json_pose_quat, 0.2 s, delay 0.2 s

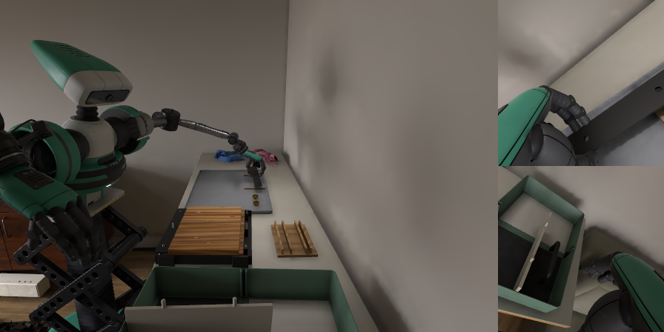R 401 -522 297, -1 0 -100, 100 -2 -1, 96, tips 15 -12 123, 21 106 124, 4 106 125, -13 107 122, -28 104 102. L 540 590 49, 6 1 -100, -98 -20 -6, 32, tips 15 -22 124, 24 -69 125, 6 -69 125, -10 -41 57, -22 -40 52. Base. Camera 766 -884 566, -17 94 -30, 98 18 0
{"right": {"position": [0.401, -0.522, 0.297], "rotation": [0.002, -0.712, -0.702, 0.002], "gripper": 0.096, "thumb": [0.015, -0.012, 0.123], "index": [0.021, 0.106, 0.124], "middle": [0.004, 0.106, 0.125], "ring": [-0.013, 0.107, 0.122], "little": [-0.028, 0.104, 0.102]}, "left": {"position": [0.540, 0.590, 0.049], "rotation": [0.022, -0.776, 0.630, -0.021], "gripper": 0.032, "thumb": [0.015, -0.022, 0.124], "index": [0.024, -0.069, 0.125], "middle": [0.006, -0.069, 0.125], "ring": [-0.010, -0.041, 0.057], "little": [-0.022, -0.040, 0.052]}, "base": [0.000, 0.000, 0.000]}

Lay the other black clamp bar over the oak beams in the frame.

{"right": {"position": [0.400, -0.524, 0.297]}, "left": {"position": [0.547, 0.518, 0.139], "rotation": [0.021, -0.773, 0.633, -0.017], "gripper": 0.017, "thumb": [0.017, -0.044, 0.118], "index": [0.023, -0.058, 0.123], "middle": [0.005, -0.059, 0.122], "ring": [-0.011, -0.043, 0.056], "little": [-0.022, -0.042, 0.051]}, "base": [0.000, 0.000, -0.001]}
